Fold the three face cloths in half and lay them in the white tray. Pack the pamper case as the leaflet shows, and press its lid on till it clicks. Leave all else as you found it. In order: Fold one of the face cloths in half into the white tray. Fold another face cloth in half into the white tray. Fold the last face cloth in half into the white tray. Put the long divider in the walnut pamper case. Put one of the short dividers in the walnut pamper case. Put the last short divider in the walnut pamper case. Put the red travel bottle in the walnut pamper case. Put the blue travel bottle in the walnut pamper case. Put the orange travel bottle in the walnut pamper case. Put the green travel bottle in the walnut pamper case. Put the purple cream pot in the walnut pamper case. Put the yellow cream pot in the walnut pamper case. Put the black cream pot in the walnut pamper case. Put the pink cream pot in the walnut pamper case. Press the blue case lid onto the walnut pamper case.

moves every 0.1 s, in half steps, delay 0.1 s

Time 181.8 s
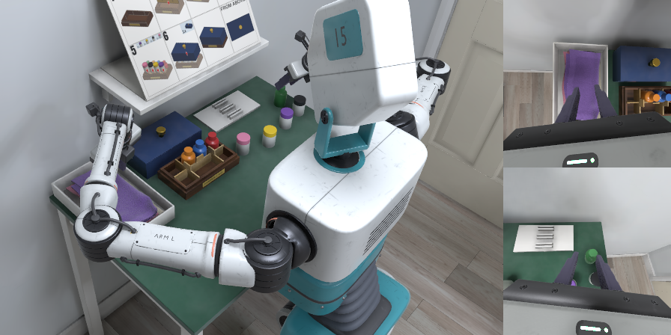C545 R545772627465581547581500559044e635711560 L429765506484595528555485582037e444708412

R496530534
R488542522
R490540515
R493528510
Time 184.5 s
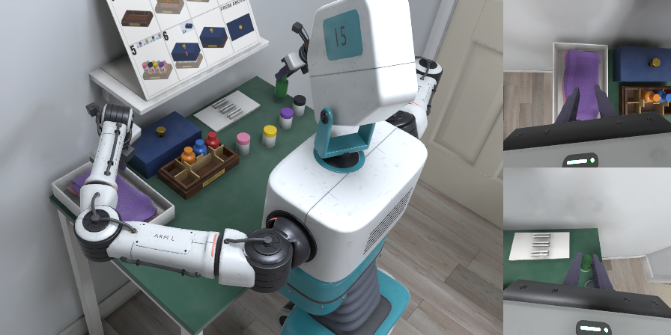C545 R542765629465581547580500560024e632711561 L429765506484595528555485582037e444708412

R480468434500496500500
R473484427500496500500
R467490421500494500500
R462494418
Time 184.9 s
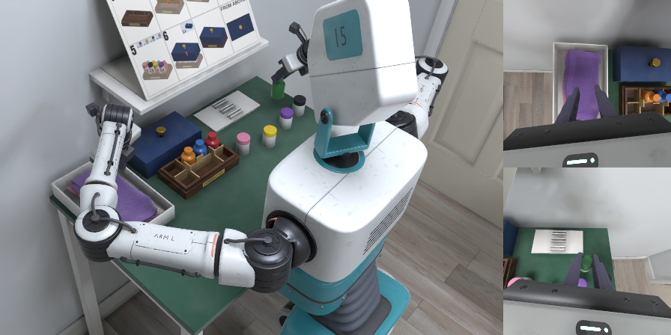C545 R537760613463581546578500563024e633710561 L429765506484595528555485582037e444708412

R454494422500494500500e480500511
R450494429500494500500
R447494432499494501500
R446496433499494501500
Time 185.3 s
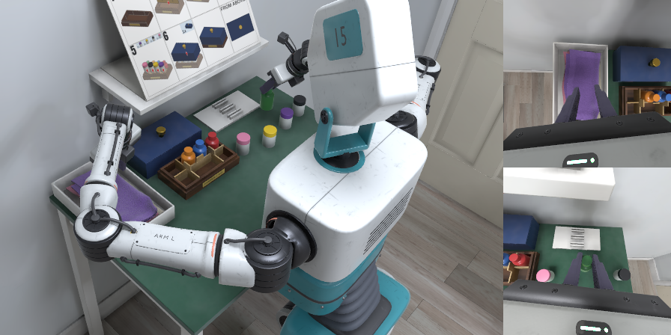C545 R526759597461581545575500566024e627712564 L429765506484595528555485582037e444708412

R446494436500494500500
R444494437500492500500
R443496436499492499500
R443496436500494500500
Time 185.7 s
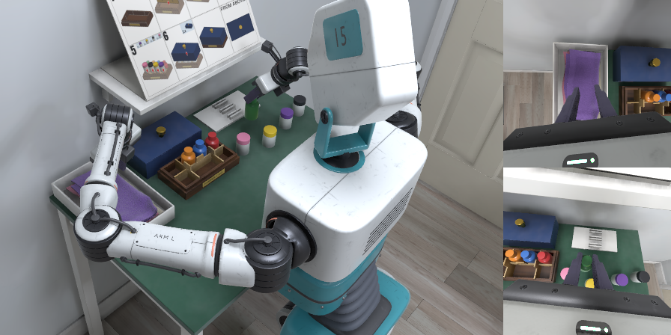C545 R514757582459581542572500570024e614715567 L429765506484595528555485582037e444708412

R443496436500494500500
R443498436499492501500
R443498436499492501500
R444498437500494500500
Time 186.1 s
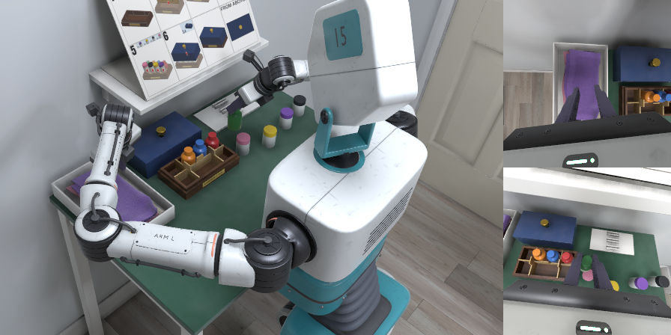C545 R501757568457581540568500573024e598718568 L429765506484595528555485582037e444708412

R441498437500494500500
R441498437500494500500
R441498437500492500500
R441500437500492500500
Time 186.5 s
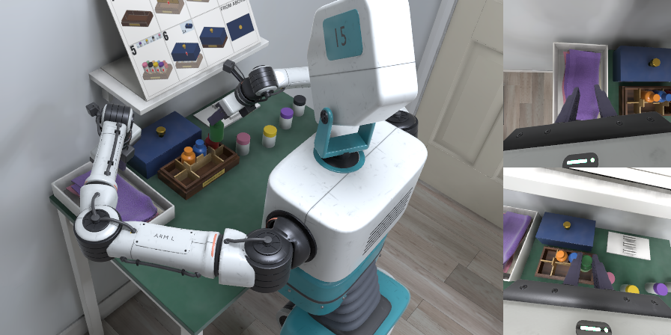C545 R488756554456581538564500576024e581719566 L429765506484595528555485582037e444708412

R441500437500494503500
R441500440500494503500
R435502443500494500500
R428506450500494500500
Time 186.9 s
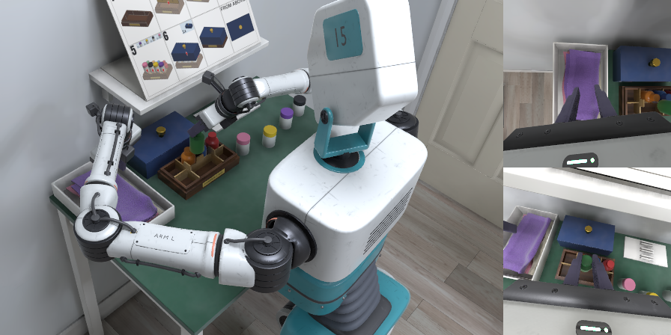C545 R474757541454581536561500579024e564719560 L429765506484595528555485582037e444708412

R436514467
R454524486
R475530496499498501500
R490534501
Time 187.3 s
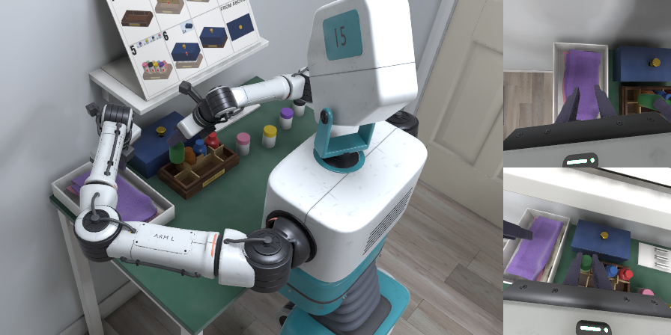C545 R463762536453581535560500580024e556721555 L429765506484595528555485582037e444708412

R499528501
R501518501
R500514500
R500514500
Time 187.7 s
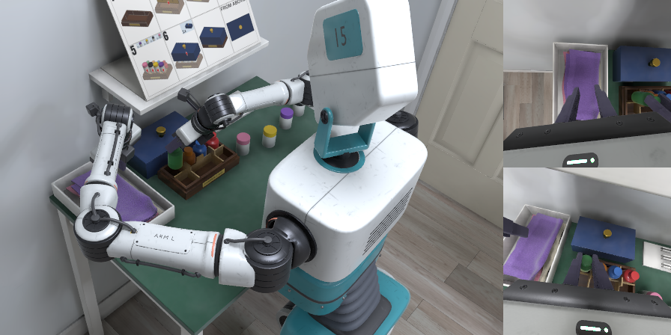C545 R463767536453581535559500580024e556723555 L429765506484595528555485582037e444708412

R500514500
R500512500
R500506500
hold
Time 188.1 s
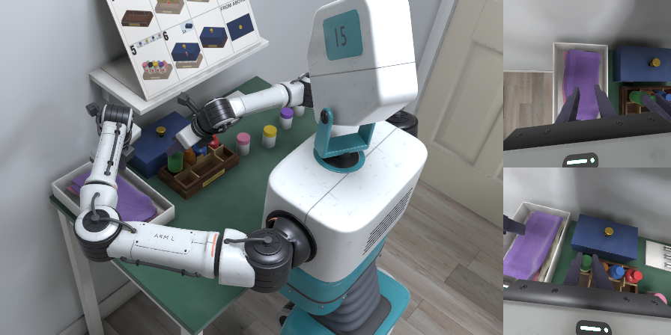C545 R463769536453581535559500580024e557724555 L429765506484595528555485582037e444708412

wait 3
R500502500
R500506500
R501510501
R501510501
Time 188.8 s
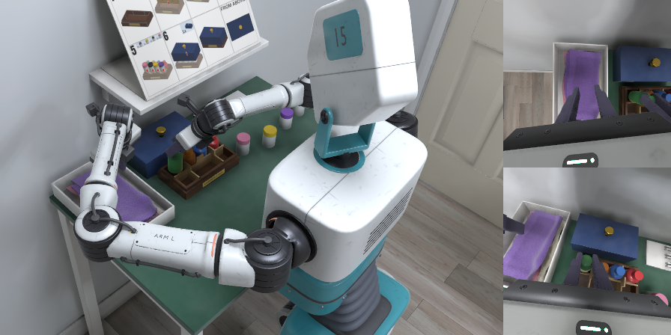C545 R463770536453581535559500580024e557725555 L429765506484595528555485582037e444708412

R500510500
R500510500
R500506500
R500504500
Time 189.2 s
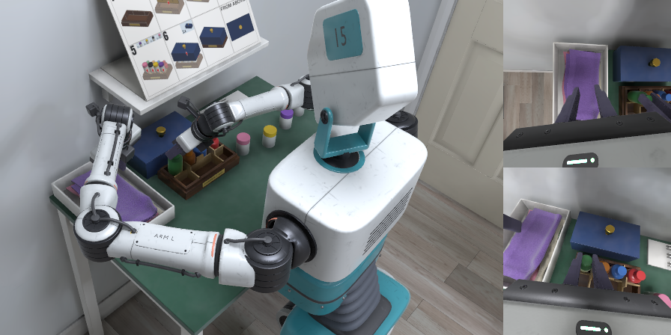C545 R463772536453581534559500581024e557725555 L429765506484595528555485582037e444708412

hold
hold
hold
R500504500
R500508500
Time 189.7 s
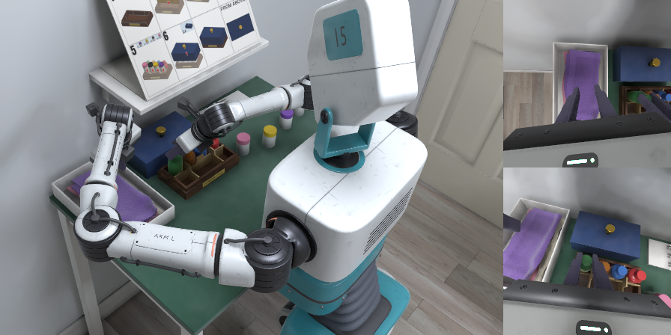C545 R463773536453581534559500580024e557726555 L429765506484595528555485582037e444708412

R500514500
R500516500
R500516500
R500514500
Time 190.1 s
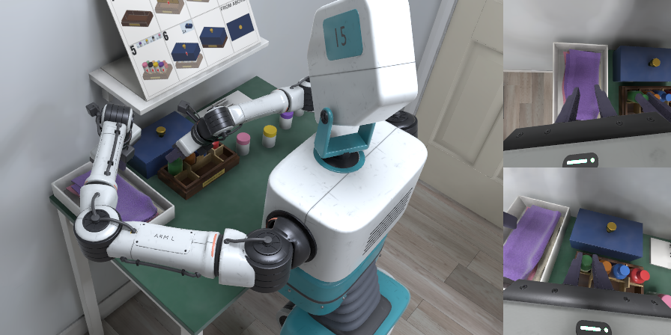C545 R463776536453581535559500580024e558727554 L429765506484595528555485582037e444708412

R501510501
R501508501
R500504500
hold
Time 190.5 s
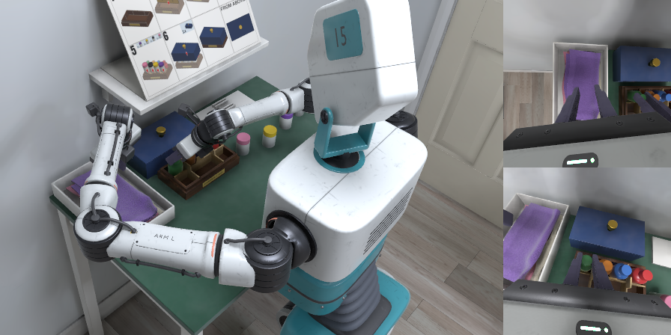C545 R463778536452581535559500580024e558728554 L429765506484595528555485582037e444708412

hold
R500502500500500500510
R500502500500500500504
R500502500500500500512
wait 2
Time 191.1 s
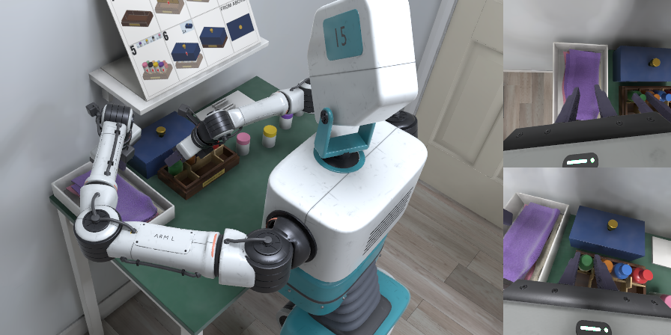C545 R463778536453581535559500580029e558728554 L429765506484595528555485582037e444708412

R500498500
hold
hold
hold
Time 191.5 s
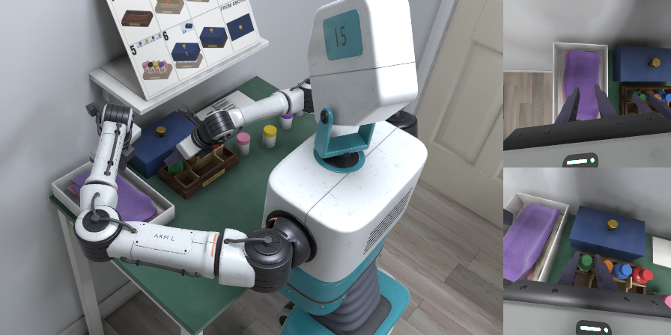C545 R463778536453581535559500580036e558728554 L429765506484595528555485582037e444708412

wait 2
R504480496
R512462492500500500504
R523462489497502497500
R534468493497504494506
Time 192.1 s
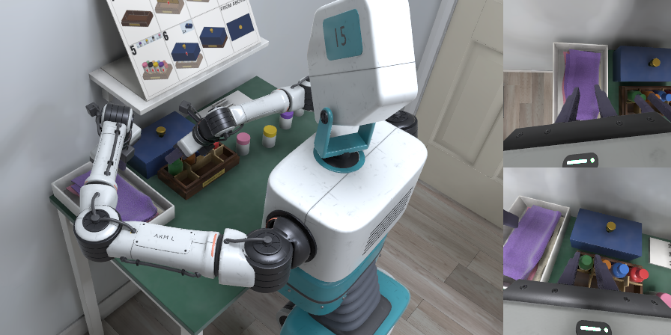C545 R465773535453581535559500580036e558725555 L429765506484595528555485582037e444708412

R549476503496504493500e522496515
R566486515493504493509
R575492531492506491500
R577496538493508490500
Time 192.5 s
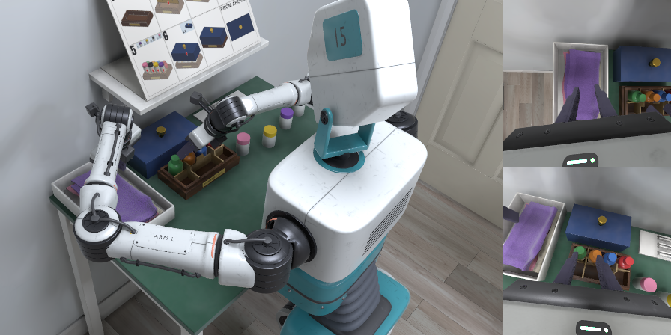C545 R477768537458585533562501578045e567724560 L429765506484595528555485582037e444708412

R569500542495506491500
R561500544493506493504
R557500546495506494500
R555502544495506494500
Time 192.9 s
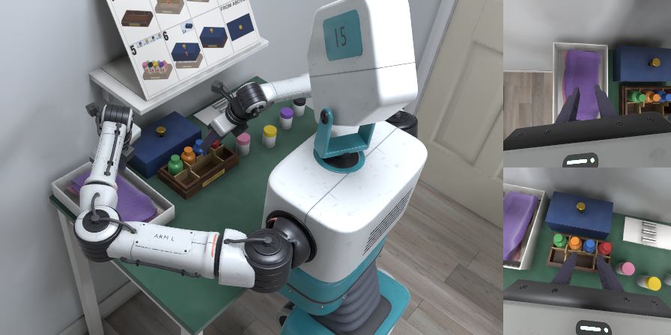C545 R492768547464588530566501575049e581722566 L429765506484595528555485582037e444708412

R554502546495506494500
R554504548496506493504
R555504550496506493500
R555502550496506496500
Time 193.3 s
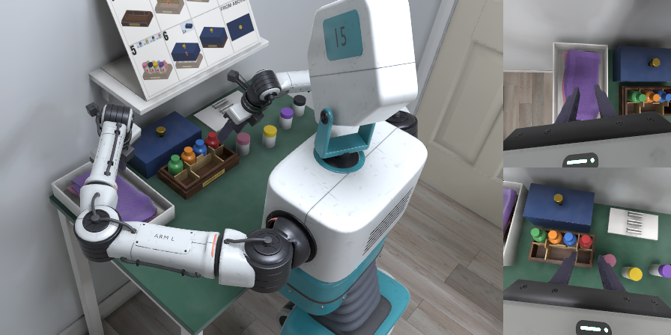C545 R504768557470591529569500572053e594720568 L429765506484595528555485582037e444708412

R555502550496506496500
R554504548495506494504
R552504550495506494500
R553504551495506494500
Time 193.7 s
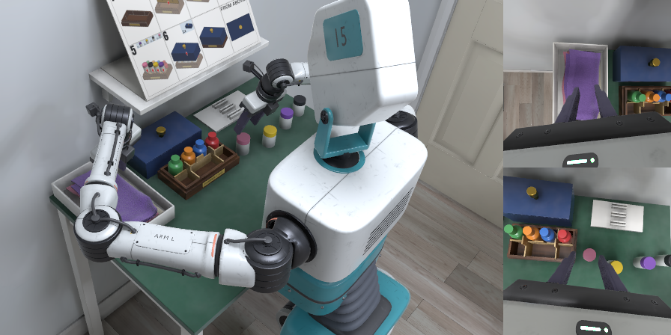C545 R517769568474593526572501569057e608718568 L429765506484595528555485582037e444708412

R552504553496506496500
R552504553496506496503
R552504553496506496500
R552504555496506496500
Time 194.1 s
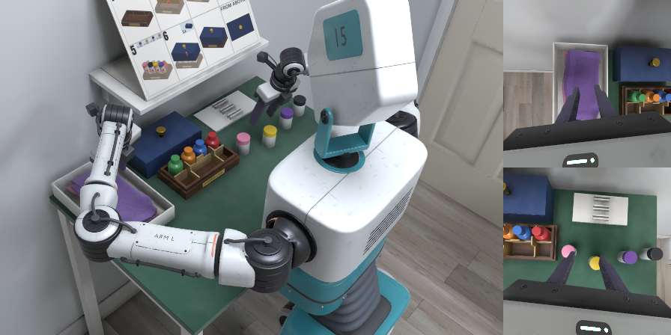C545 R528770580478595524575501566060e619715566 L429765506484595528555485582037e444708412

R555506561496504496500
R559508566497504497500
R559510566497504497500
R552510561497504497500
